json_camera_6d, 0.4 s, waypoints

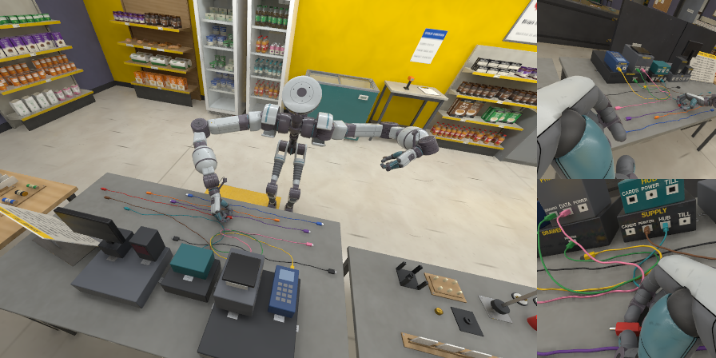R -229 234 1225, 62 71 34, -31 62 -72, 1, tips 25 42 133, 27 73 136, 9 54 92. L 641 -86 1175, -73 20 65, 45 -58 68, 10, tips 24 -36 133, 26 -80 135, 9 -55 93. Base. Camera 1013, 9 -74 -67
{"right": {"position": [-0.229, 0.234, 1.225], "rotation": [0.723, -0.342, -0.601, -0.307, 0.620, -0.722], "gripper": 0.001, "thumb": [0.025, 0.042, 0.133], "index": [0.027, 0.073, 0.136], "middle": [0.009, 0.054, 0.092]}, "left": {"position": [0.641, -0.086, 1.175], "rotation": [-0.514, -0.791, -0.332, 0.446, -0.577, 0.684], "gripper": 0.010, "thumb": [0.024, -0.036, 0.133], "index": [0.026, -0.080, 0.135], "middle": [0.009, -0.055, 0.093]}, "base": [0.000, 0.000, 0.000]}

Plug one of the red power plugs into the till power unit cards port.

{"right": {"position": [-0.230, 0.234, 1.224], "rotation": [0.722, -0.343, -0.600, -0.307, 0.619, -0.723], "gripper": 0.000, "thumb": [0.026, 0.063, 0.122], "index": [0.031, 0.051, 0.123], "middle": [0.009, 0.053, 0.088]}, "left": {"position": [0.641, -0.086, 1.175], "rotation": [-0.514, -0.791, -0.333, 0.446, -0.578, 0.684], "gripper": 0.010, "thumb": [0.024, -0.036, 0.133], "index": [0.026, -0.080, 0.135], "middle": [0.009, -0.055, 0.092]}, "base": [0.000, 0.000, 0.000]}
